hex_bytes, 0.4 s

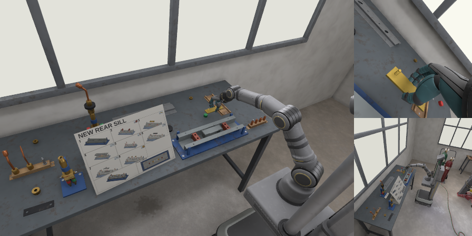R 279 849 1031, 0 100 0, -47 0 88, 27, tips 13 18 104, 20 57 105, 5 57 105. Base. Camera 960, 4 67 74, 100 -7 0

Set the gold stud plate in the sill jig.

8017F67F9800800800DA48008008008008008008008008005F9902805
